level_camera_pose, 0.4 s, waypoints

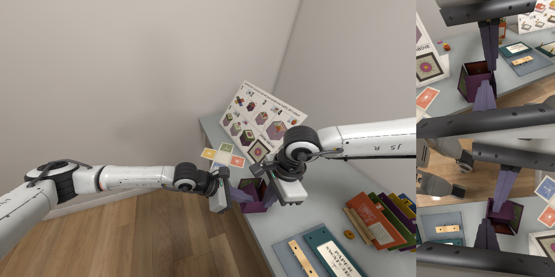R 193 456 206, 0 100 -2, -6 2 100, 0. L 143 483 229, 79 61 5, 6 -1 -100, 0. Base. Camera 1314, 0 65 76, 100 0 0
R548614302500600498494502600000 L536621307579561505506499400000 B500500500

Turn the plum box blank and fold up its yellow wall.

R548614302500600498494502600018 L542626312579561505507499400000
